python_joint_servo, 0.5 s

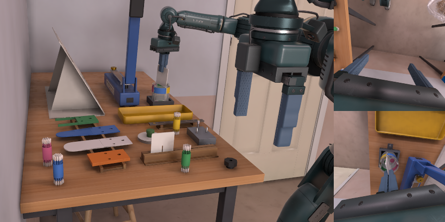R joints 103 80 -98 70 -93 93 -124, 420 -616 149, 4 -7 -100, 92 40 0, 1. L joints 122 42 -110 78 -68 97 -147, 519 279 266, 0 0 -100, 0 100 0, 110. Torso joints 385. Base. Camera 794 708 438, -28 -91 -32, -96 27 6
right.servo_j([1.805, 1.394, -1.702, 1.225, -1.630, 1.630, -2.159])
right.gripper.move(0.001)
left.servo_j([2.125, 0.740, -1.924, 1.360, -1.187, 1.690, -2.569])
left.gripper.move(0.110)
torso.move(0.385)
base.move(0.000, 0.000, 0.000)

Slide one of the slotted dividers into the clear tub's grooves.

right.servo_j([1.735, 1.403, -1.722, 1.235, -1.612, 1.543, -2.151])
right.gripper.move(0.000)
